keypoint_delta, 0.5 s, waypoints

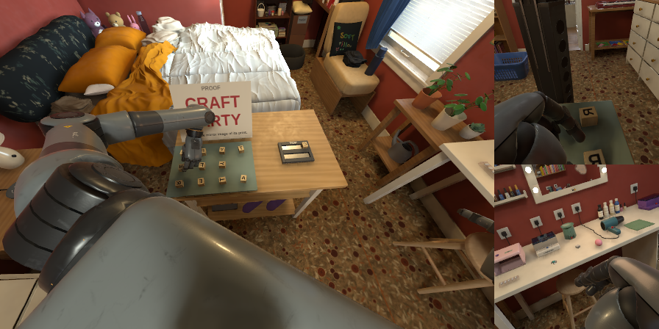R 534 369 70, 39 65 65, 83 6 -55, 96, tips 17 -13 122, 29 106 123, 6 107 125, -18 107 121. L -270 601 384, -50 86 -12, -35 -8 93, 22, tips 17 -20 124, 26 -72 125, 6 -44 75, -13 -40 67. Base. Head 27 58. Camera 1448, 0 84 54, 100 0 0

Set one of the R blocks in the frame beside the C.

R500500500 L487515499498501503501501495i500500500m500500500r500500500
